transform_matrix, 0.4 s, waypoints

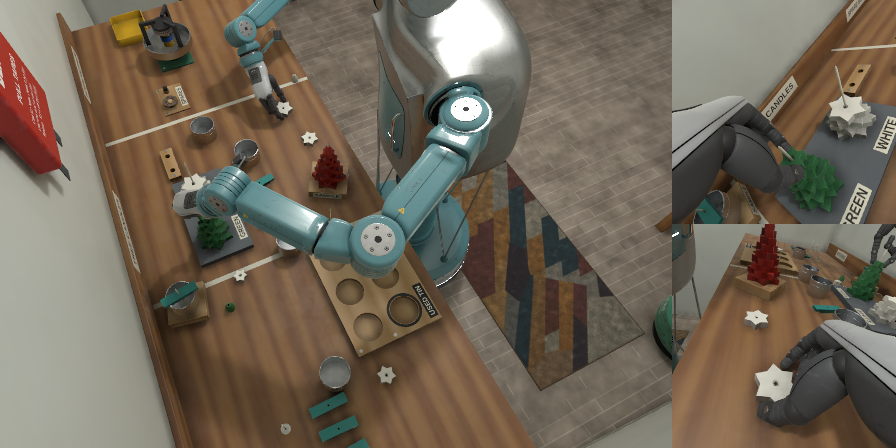R 402 -178 16, -43 12 -89, 26 97 0, 33, tips 15 14 124, 15 80 125, 6 44 75. L 634 190 124, -7 -20 -98, -96 29 0, 10, tips 15 -29 124, 15 -62 125, 7 -45 63. Base. Camera 473 770 1017, -11 -47 -87, -97 24 0
right matrix: -0.863 0.260 -0.434 0.402 0.233 0.966 0.116 -0.178 0.449 -0.001 -0.893 0.016; gripper: 0.033; thumb: 0.015 0.014 0.124; index: 0.015 0.080 0.125; middle: 0.006 0.044 0.075
left matrix: -0.286 -0.956 -0.066 0.634 -0.934 0.294 -0.204 0.190 0.215 0.003 -0.977 0.124; gripper: 0.010; thumb: 0.015 -0.029 0.124; index: 0.015 -0.062 0.125; middle: 0.007 -0.045 0.063
base: 0.000 0.000 0.000

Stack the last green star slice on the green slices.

right matrix: -0.862 0.260 -0.434 0.402 0.233 0.966 0.116 -0.178 0.449 -0.001 -0.893 0.016; gripper: 0.026; thumb: 0.015 0.019 0.124; index: 0.015 0.075 0.125
left matrix: -0.286 -0.956 -0.067 0.634 -0.934 0.294 -0.204 0.190 0.215 0.004 -0.977 0.123; gripper: 0.000; thumb: 0.016 -0.029 0.124; index: 0.015 -0.061 0.125
